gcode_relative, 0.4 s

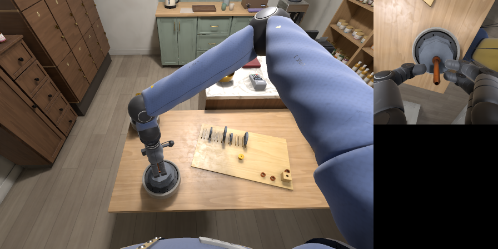R 503 133 991, 0 0 -100, -95 -30 0, 37, tips 0 -31 160, 15 28 161, -15 29 162. Base. Head 0 50. Camera 135 -2 1729, 64 0 -77, 0 -100 0

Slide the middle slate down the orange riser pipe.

G91 G1 X18.1 Y-26.6 Z72.7 A0.9 B-1.4 C-1.5 S105.5
M100 (thumb) 0.0 -26.0 13.0
M100 (index) 0.0 25.6 12.0
M100 (middle) 0.0 25.9 11.7
